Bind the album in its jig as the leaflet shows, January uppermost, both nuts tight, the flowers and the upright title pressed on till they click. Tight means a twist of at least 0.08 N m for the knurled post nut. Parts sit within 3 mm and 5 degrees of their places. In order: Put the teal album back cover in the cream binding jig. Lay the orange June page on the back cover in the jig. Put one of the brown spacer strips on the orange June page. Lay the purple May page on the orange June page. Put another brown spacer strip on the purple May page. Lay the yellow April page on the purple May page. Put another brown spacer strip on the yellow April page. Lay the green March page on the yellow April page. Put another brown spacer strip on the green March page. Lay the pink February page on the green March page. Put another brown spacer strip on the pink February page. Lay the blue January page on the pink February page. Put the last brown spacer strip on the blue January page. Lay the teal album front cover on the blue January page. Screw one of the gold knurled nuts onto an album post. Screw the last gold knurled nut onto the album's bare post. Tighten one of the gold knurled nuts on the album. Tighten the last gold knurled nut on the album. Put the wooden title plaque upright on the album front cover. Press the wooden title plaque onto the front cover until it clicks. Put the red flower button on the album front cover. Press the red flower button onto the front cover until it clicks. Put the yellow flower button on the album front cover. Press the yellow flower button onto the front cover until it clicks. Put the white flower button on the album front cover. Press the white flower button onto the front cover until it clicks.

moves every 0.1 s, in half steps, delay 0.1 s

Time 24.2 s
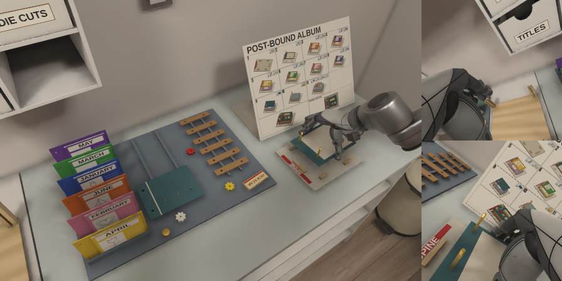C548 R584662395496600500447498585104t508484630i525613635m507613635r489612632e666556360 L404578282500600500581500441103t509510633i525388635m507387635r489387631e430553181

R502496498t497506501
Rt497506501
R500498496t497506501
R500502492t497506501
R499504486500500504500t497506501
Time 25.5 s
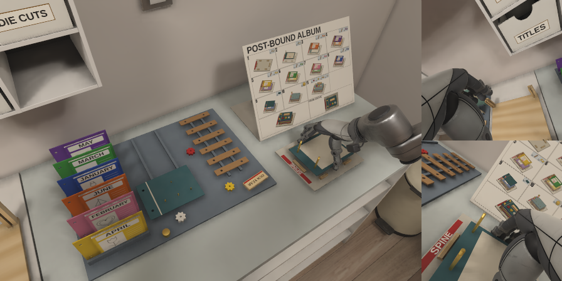C548 R582668391491600499448496585104t508484630i525612635m507612635r489612632e669565356 L404578282500600500581500441103t509510633i525388635m507387635r489387631e430553181

R502504498t497506500r500496501
R502502498t497506500
Rt497506501
Rt497506501
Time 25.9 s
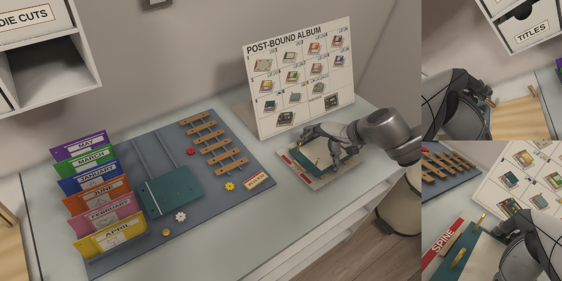C548 R582669390491600499448496585104t508484629i525612635m507612635r488612632e669567355 L404578282500600500581500441103t509510633i525388635m507387635r489387631e430553181

Rt497506501r501496501
Rt497506501
Rt497506501
Rt497506501r500496501
R500500498t499503501i500498501r500498500
Rt500501500i500501500m500499500r499500500
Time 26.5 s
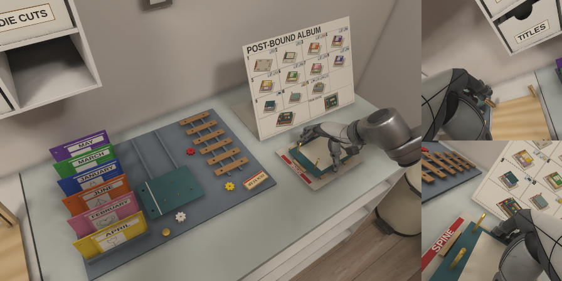C548 R582669390491600499448496585104t508484629i525612635m507613635r489612632e669567355 L404578282500600500581500441103t509510633i525388635m507387635r489387631e430553181

Rt500500499m500501500r500501500
Rt500499499i500501500r500501500
Rm500502500r500501499
Rt500499500i500502499m500503499r500502499
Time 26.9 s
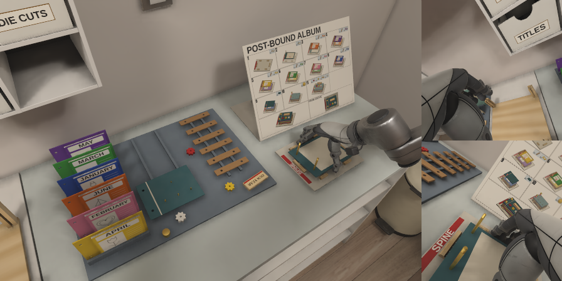C548 R582670390491600500448495585104t508482628i525614634m507613635r489613631e669567355 L404578282500600500581500441103t509510633i525388635m507387635r489387631e430553181

Rt499495499i500506497m500507497r500505497
Ri500508495m500511494r500509495
Rt500498499m499508495
Rt500501500m499503498
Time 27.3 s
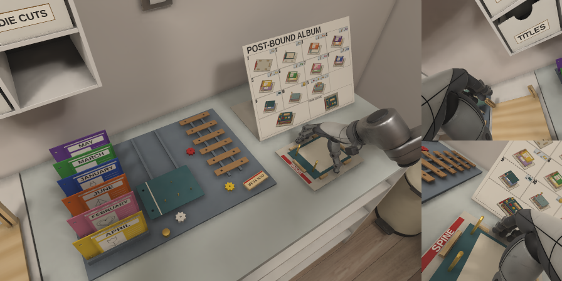C548 R582670390491600499448496585104t507478627i525620631m507622630r489620627e669567355 L404578282500600500581500441103t509510633i525388635m507387635r489387631e430553181

Rt500502500r500502499
hold
Rm500499500
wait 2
R502496498
R502492498
R500486498
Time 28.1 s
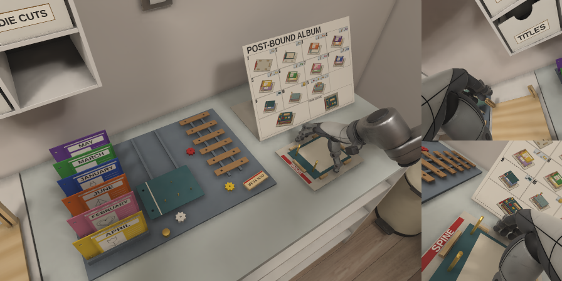C548 R583669390491600499448496585104t508480627i525622629m506623629r489623626e669567355 L404578282500600500581500441103t509510633i525388635m507387635r489387631e430553181

R500474498
R502458498
R502444498e491434519
R502434498
